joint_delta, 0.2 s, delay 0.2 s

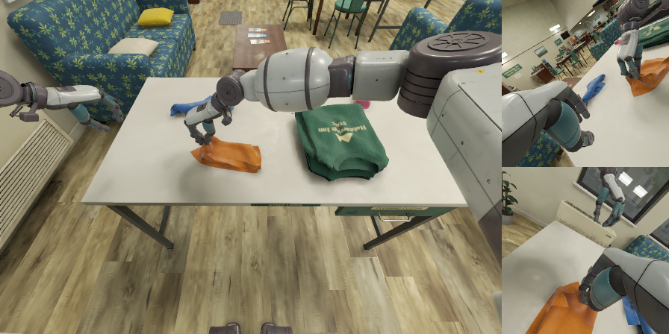R joints 109 19 -106 88 99 -33 -19, 697 176 875, 0 6 -100, 17 98 6, 0, tips 22 46 153, 29 65 155, 6 62 155. L joints 57 78 -39 100 98 -43 -25, 696 468 965, 14 -11 -98, -81 56 -18, 30, tips 21 -33 153, 30 -83 155, 6 -83 155. Torso joints 473. Base. Head 0 55. Camera 192 0 1423, 57 0 -82, 0 -100 0

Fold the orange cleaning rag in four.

R491444481444495491509500t501519493i499488495m501493496 L499500499499501501499500t500500500i500500500m500500500 T501 B500500500 E500499
